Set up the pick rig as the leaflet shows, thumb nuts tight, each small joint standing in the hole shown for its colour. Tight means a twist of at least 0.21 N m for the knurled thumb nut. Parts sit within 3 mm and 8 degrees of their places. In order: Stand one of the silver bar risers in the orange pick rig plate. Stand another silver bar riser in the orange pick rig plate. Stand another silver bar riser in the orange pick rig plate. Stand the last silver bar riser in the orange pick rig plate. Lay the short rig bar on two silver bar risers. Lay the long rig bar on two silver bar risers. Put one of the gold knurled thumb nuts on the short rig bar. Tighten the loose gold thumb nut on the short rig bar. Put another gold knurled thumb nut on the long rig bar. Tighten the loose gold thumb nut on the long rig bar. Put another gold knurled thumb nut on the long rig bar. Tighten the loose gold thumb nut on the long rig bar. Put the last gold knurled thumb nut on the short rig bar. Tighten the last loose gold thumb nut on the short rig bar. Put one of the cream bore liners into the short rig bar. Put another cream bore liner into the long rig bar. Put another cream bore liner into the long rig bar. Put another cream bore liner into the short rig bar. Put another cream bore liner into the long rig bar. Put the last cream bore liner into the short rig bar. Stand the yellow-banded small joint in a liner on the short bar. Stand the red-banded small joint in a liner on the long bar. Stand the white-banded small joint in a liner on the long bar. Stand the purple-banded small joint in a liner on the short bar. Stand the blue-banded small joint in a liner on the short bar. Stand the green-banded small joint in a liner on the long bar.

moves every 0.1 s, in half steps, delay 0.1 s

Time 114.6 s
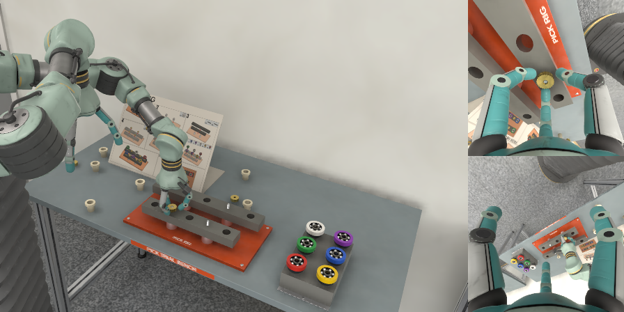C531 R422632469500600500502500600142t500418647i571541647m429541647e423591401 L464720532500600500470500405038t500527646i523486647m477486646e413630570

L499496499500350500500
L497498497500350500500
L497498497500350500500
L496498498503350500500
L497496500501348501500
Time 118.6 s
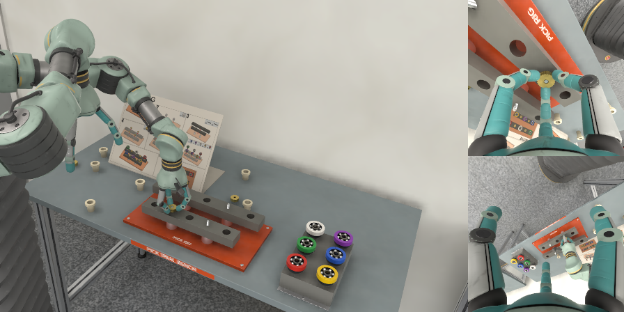C531 R422632469500600500502500600142t500418647i571541647m429541647e423591401 L464720533500600500423500436024t500520646i517490646m483489646e414627569

L496494496500552500500t500502500i502499500m499499500
L496496496500456500500t500503500i503499500m498499500
L497496497500380500500t500504500i504499500m498498500
L497498500500354500500t500505500i505498500m496498499
L497498500500350500500m496499499
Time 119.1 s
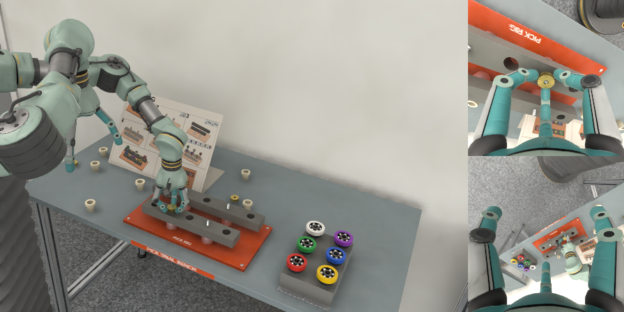C531 R422632469500600500502500600142t500418647i571541647m429541647e423591401 L464720532500600500423500436033t500524646i520488646m479487647e413628569

L497498500500350500500
L499496499501350499500t500501500m499500500
L496496498501348499500i501500501
L497496497501350499500
L496496498500350500500
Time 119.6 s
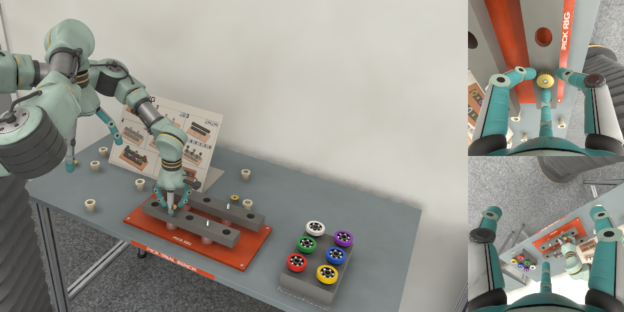C531 R422632469500600500502500600142t500418647i571541647m429541647e423591401 L464720532500600500514500401039t500527646i523486646m476486646e412631570

L497498497500350500500
L497498500500348500500e493532498
L496498498500348500500
L499496499500350500500
L497496497500350500500
